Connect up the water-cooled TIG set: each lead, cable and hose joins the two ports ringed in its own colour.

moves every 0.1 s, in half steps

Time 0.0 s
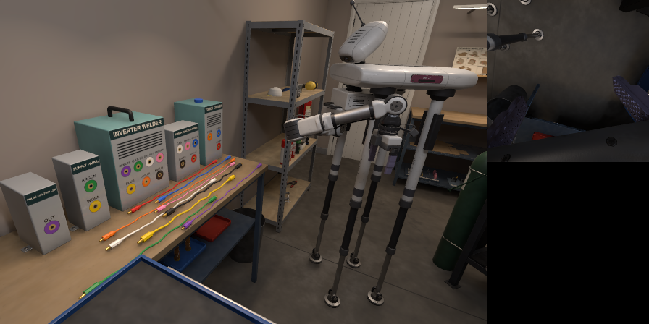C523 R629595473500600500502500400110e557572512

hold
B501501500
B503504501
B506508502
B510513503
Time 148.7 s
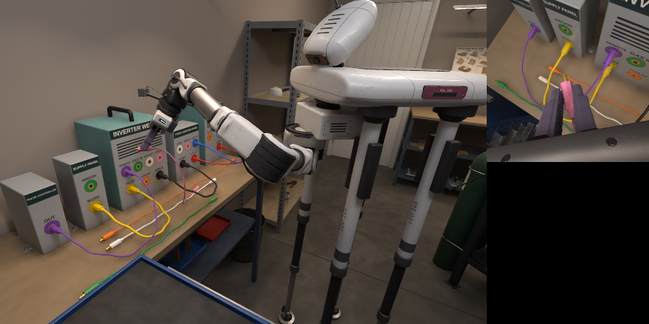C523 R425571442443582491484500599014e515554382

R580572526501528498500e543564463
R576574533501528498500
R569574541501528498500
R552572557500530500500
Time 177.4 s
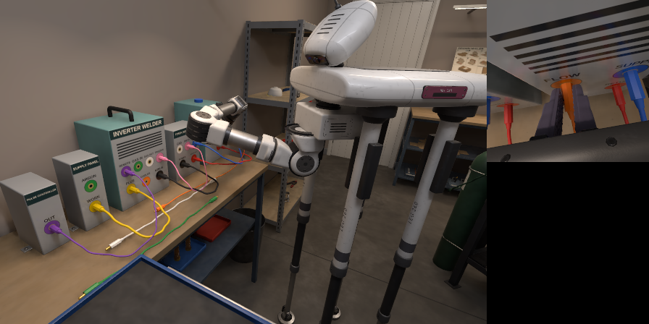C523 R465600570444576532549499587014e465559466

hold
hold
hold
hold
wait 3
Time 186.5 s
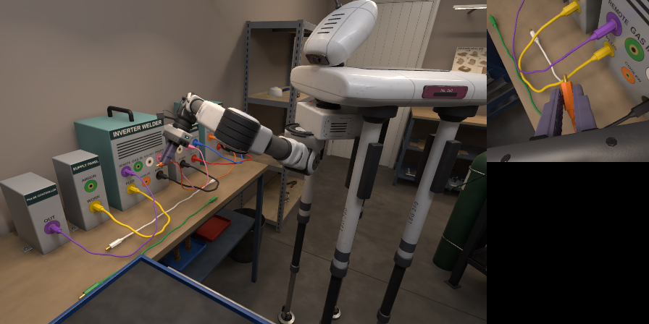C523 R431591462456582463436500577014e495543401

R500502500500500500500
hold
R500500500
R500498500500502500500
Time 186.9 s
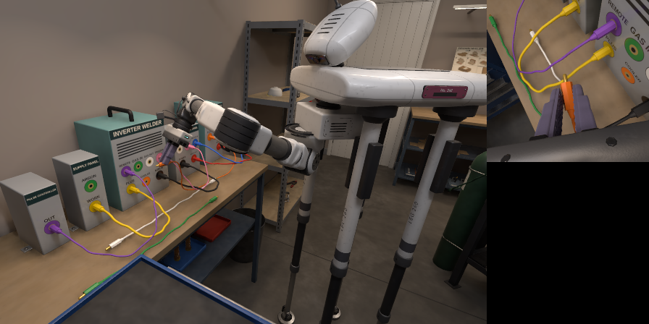C523 R431591462456582463436500577014e495543401

R503494499500516500500
R504492500500530500500
R504506500502536501500
R505526503503538499500
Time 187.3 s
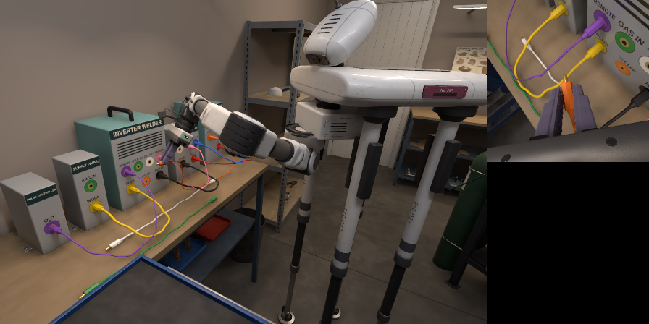C523 R431591462450582472451500587014e499545396

R502546504501538498500
R502558504500538500500
R501564505500538500500
R499562509500538500500
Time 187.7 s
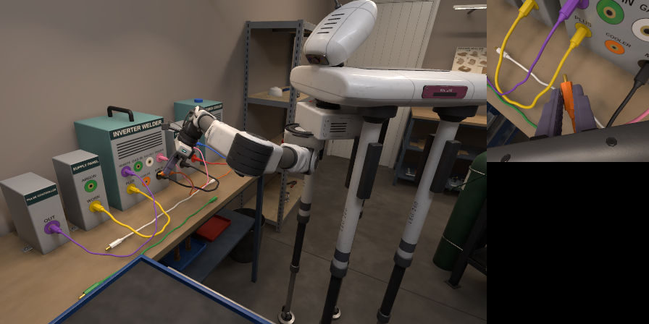C523 R432602463444582487477500597014e503554388

R494556510500538500500
R488548512502538501500
R481542517502538501500
R477534519500538500500
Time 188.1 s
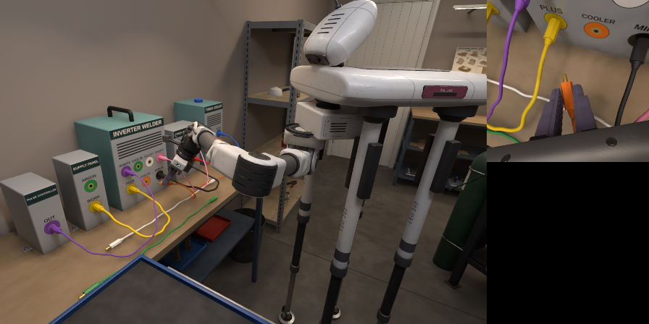C523 R430612466442582501502500600014e506564384

R472526523500538500500
R467522525503538499500
R463516527503538499500
R461512526500538500500
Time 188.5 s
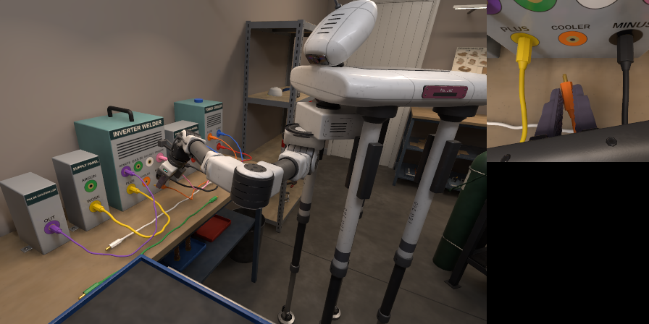C523 R424618471446582517530500595014e504571383

R464506525500534500500
R469504521502528501500
R481502512502516501500
hold
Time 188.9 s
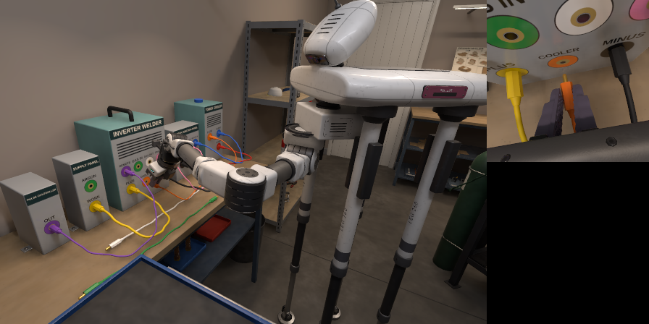C523 R416620476451582530551499586014e501574385

hold
hold
R492498505
R484496511
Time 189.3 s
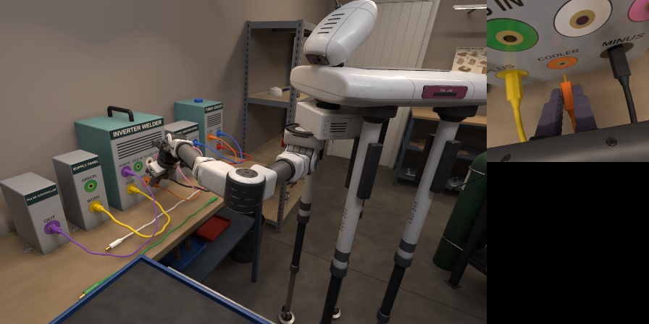C523 R416619476451582530551499586014e500574386

R484496511
R486498508
R487500506
R489500507
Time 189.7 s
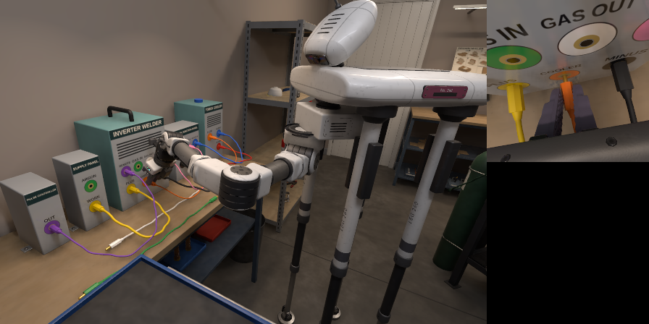C523 R413619478451582530551499586014e497574388

R492500505
hold
hold
R496500502499500502500
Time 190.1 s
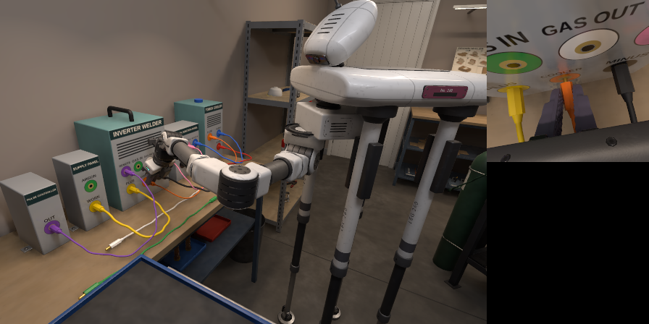C523 R412619478451582530551500586014e496574388

hold
hold
R491500507
R486500508
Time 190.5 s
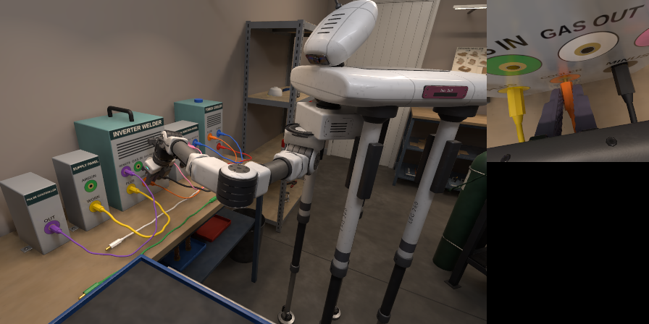C523 R412619479452583529551500586014e496573389

R481500512
R476500513
R475500515
R475500515
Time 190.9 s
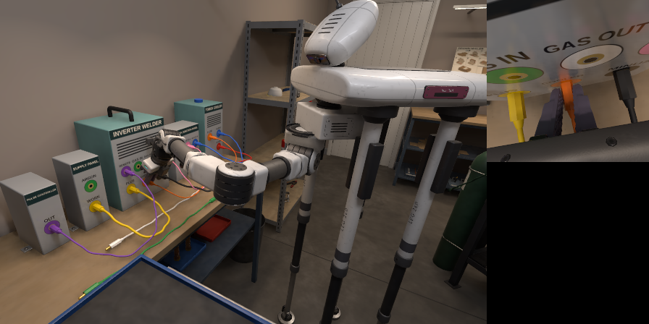C523 R411619479453584528551500586014e494573391

hold
hold
R476500513
hold
R478500513
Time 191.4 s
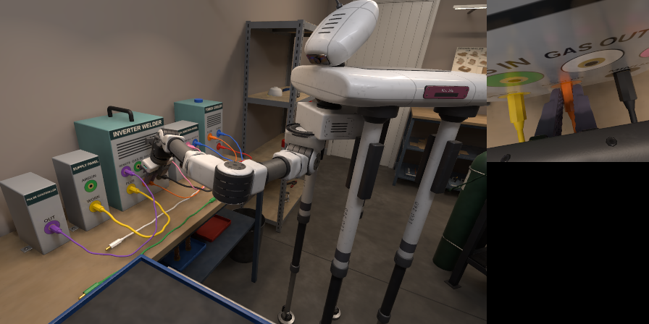C523 R410619479454584527551500586014e493573391

R490500506
R502500501
R503500499
hold
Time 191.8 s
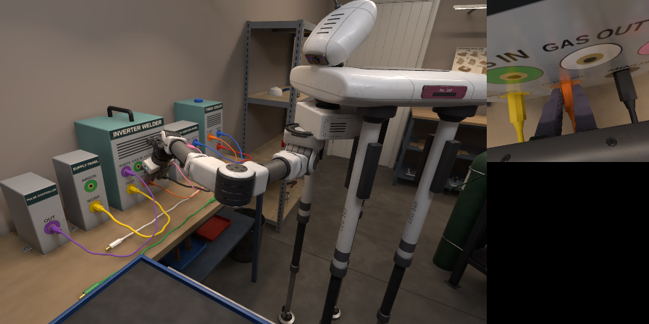C523 R410619479451582529551500586014e495573390

R503500502
hold
R503500499502500501510
hold
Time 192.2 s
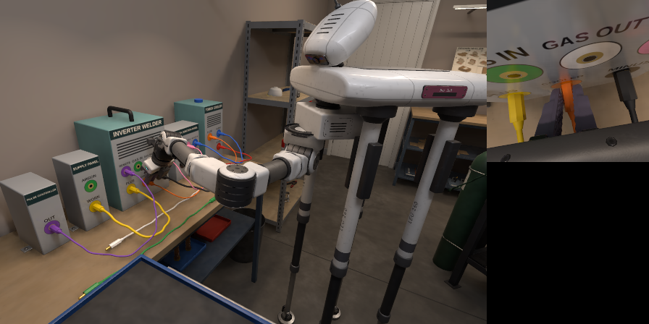C523 R410619479450582529551500586014e495574390

R503500499501500498500
hold
hold
hold
R507484497
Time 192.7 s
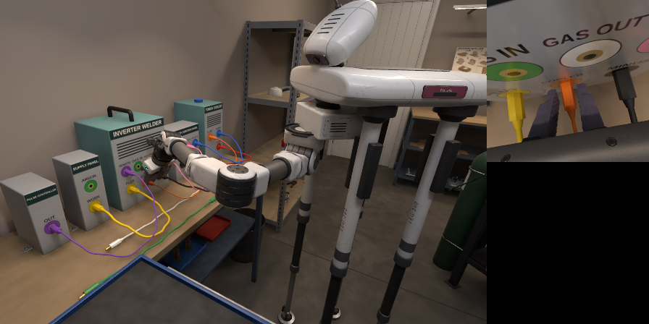C523 R411619479451582529551500586024e495574389

R516466493500502500500
R539458489500512500500
R564460487500522500500
R583468486500530500500
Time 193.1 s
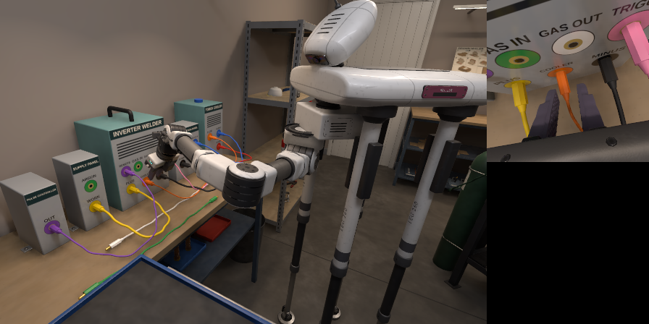C523 R419611477453582533558500582024e501571385

R592478487500536500500
R596484487500540500500
R599484487500540500500
R599484487500540500500
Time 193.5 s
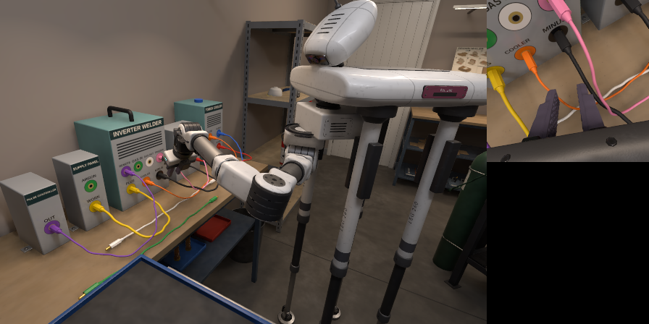C523 R439607474463582544578501563024e515575377

R598484488501540498500
R596484492501540498500
R593484497501538498500
R585482509501538498500
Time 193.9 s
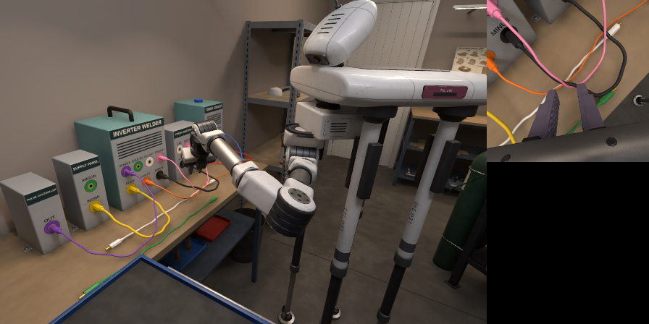C523 R459603472477582553592500539024e527581372

R578482525500540500500
R567482544498540499500
R554486562499540497500
R538498574501540498500
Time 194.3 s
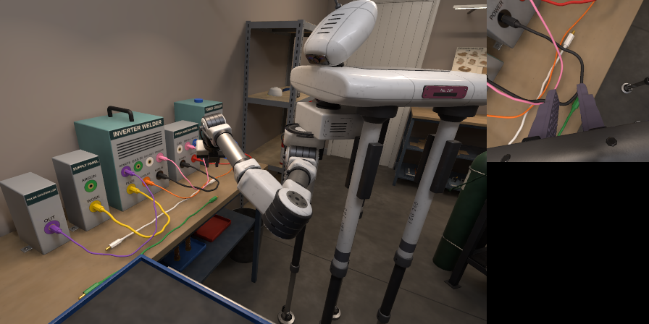C523 R472600479491582556599501515024e522582374

R522512576501538498500
R507528574500538500500
R496542574500538500500
R488554572500538500500
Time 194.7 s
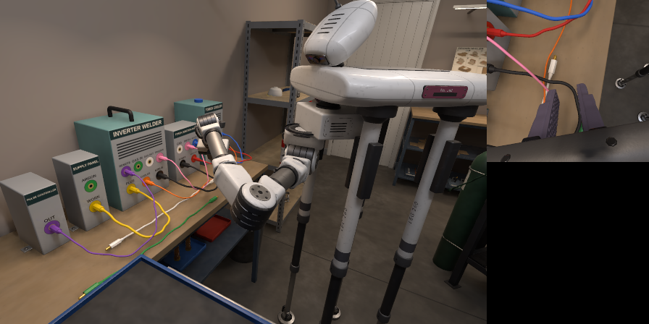C523 R476605497510582556598500482024e503583383

R481562570502538501500
R480564569502536501500
R479560567500534500500
R483548553500528500500
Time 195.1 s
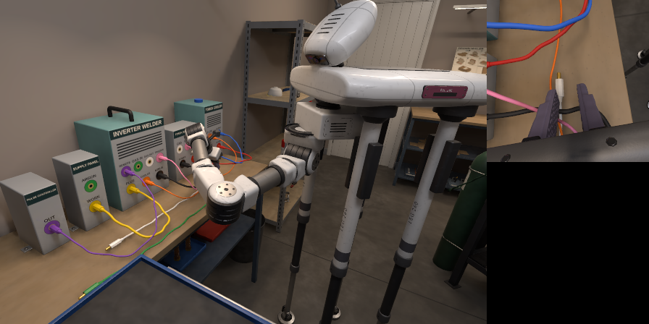C523 R472618512525582551590500456024e487590397

R490532536500520500500
R494516518
hold
R500500500502500501500
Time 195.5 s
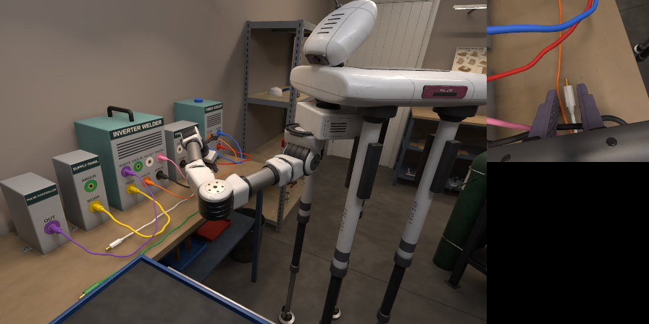C523 R470623517530582549586500448024e482592403

hold
R500500500500500500500
R500502500
R501512503
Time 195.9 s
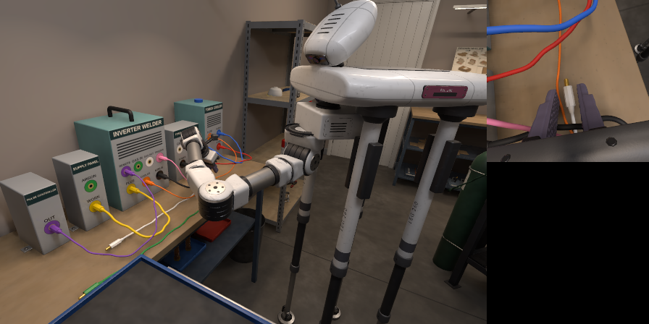C523 R471623517530582549585500448024e482593403

R501524503
R502540504500502500500
R502548504
R501542503
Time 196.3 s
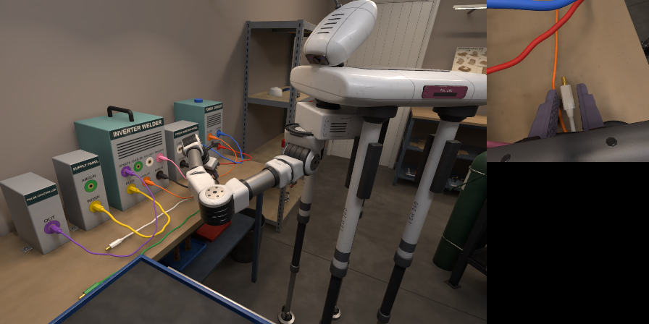C523 R471632517530582549585500447024e482596403

R500530500
R500516500
R502506501
R504502498
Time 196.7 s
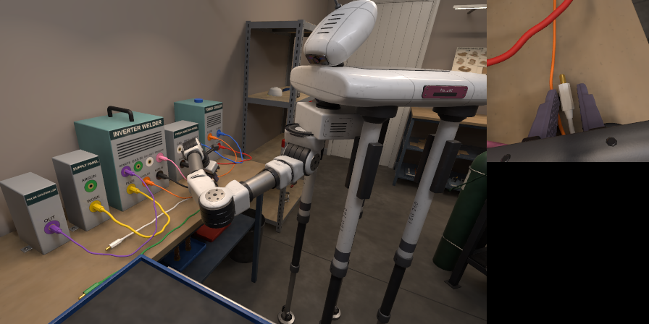C523 R471635518530582549585500447024e483598403

R508502495
R505506496
R503510499
hold
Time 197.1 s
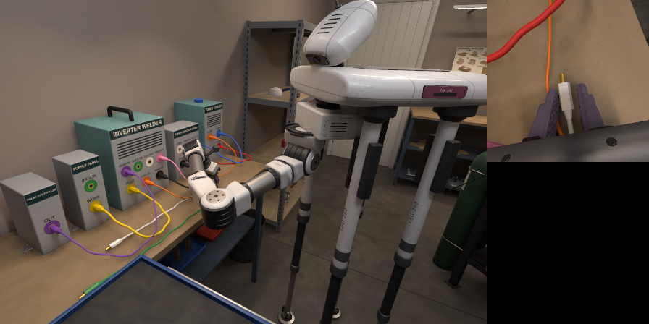C523 R472636517530582549585500447024e484599402

hold
R500500500
hold
R500502500500500500476
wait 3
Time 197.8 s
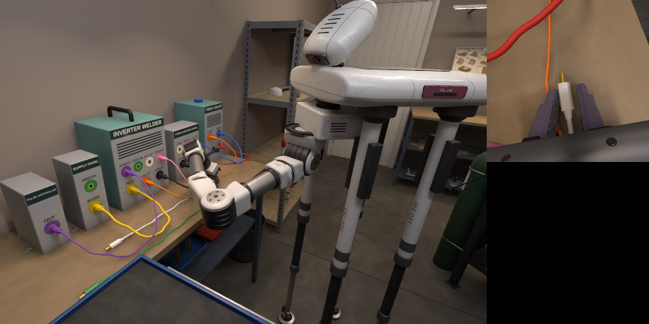C523 R472636517530582549585500447024e484599402

hold
hold
hold
hold
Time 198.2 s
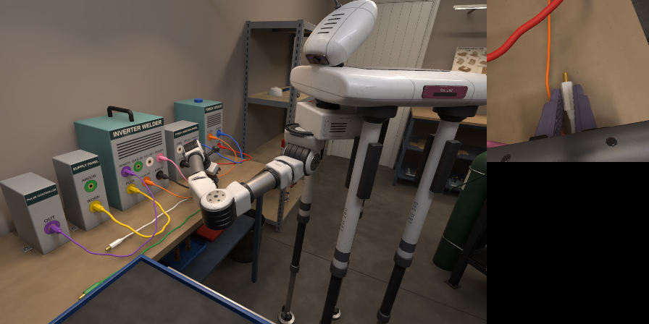C523 R472636517530582549585500447014e484599402

R499482497
R499464497
R498446496
R495432492
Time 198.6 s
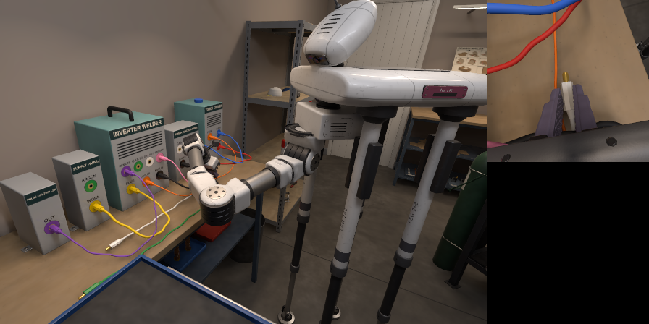C523 R472628516530582549585500447014e483596402

R493416491
R493406491
R496398495
R498392499500498500500
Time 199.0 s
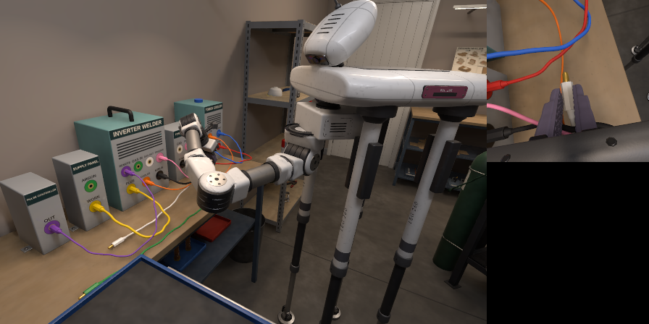C523 R471607515530582549585500448014e482586403

R497390510500492500500
R493392519500484500500
R491400532500474500500
R486406538500466500500
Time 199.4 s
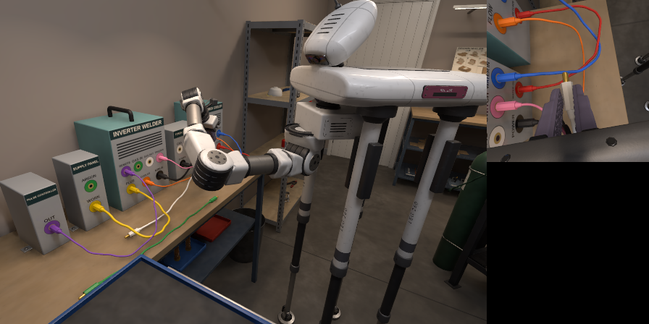C523 R469585520522582552592500461014e480571406

R486410543500464500500
R485412545500462500500
R484414546500462500500
R485416545500462500500
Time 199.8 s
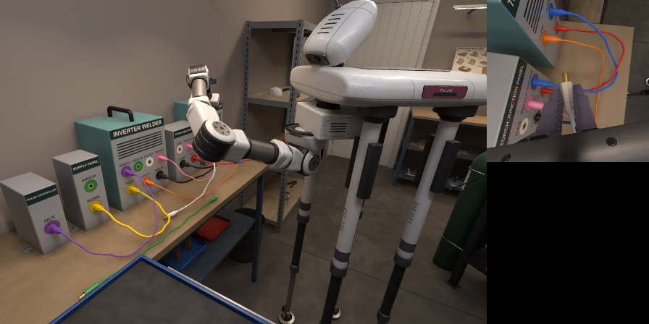C523 R466566529507582556599500488014e480553412

R486424538502464501500e502448536
R492440530502466501500e490478536
R502480513500468500500e492500514
R513522494500468500500e510500483
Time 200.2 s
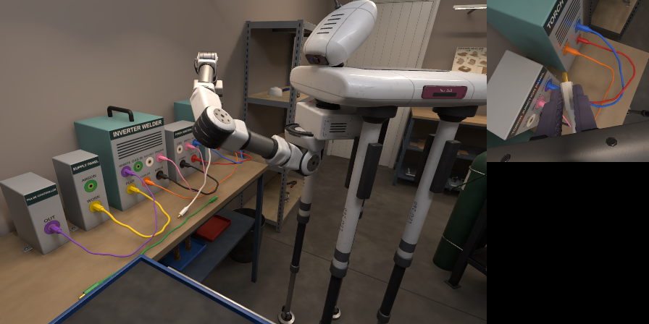C523 R465556534494582557600500510014e480546419

R524558475500466500500e528502454
R531580463500464500500e536504443
R533590457498464499500e524526447
R526590453498464499500e524526452
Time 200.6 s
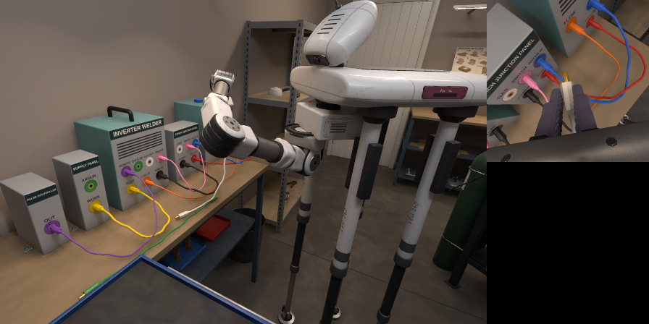C523 R472574526478582553592500538014e486549408

R509584445498462499500e533516448
R493574438500462500500e542510448
R471562439500462500500
R450554447498462499500
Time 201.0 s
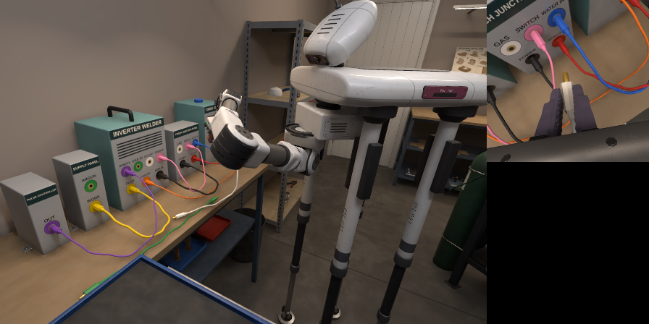C523 R468589514464582545578500563014e494552397

R431546471498462499500
R420540497499462502500e471500529
R413536521499462502500e441514553
R412534534500464500500e438506565
